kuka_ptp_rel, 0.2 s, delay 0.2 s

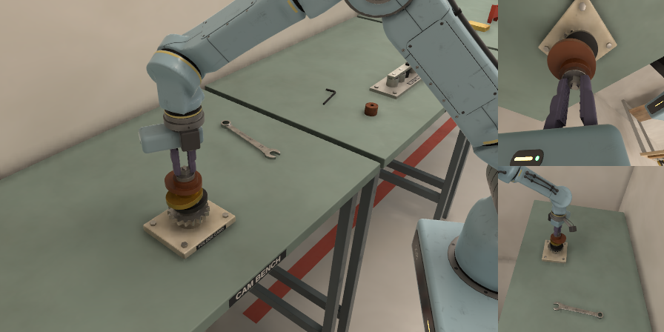R joints 4 37 1 88 -19 64 -139, 620 -33 146, 0 -1 -100, -87 -49 1, 16. Torso joints 534. Camera 394 638 639, 14 -80 -58, -99 -17 0

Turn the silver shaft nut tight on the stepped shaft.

PTP_REL {A1 -3.87, A2 0.31, A3 -5.57, A4 -0.13, A5 4.20, A6 0.41, A7 20.54}
GRIP(0.0)
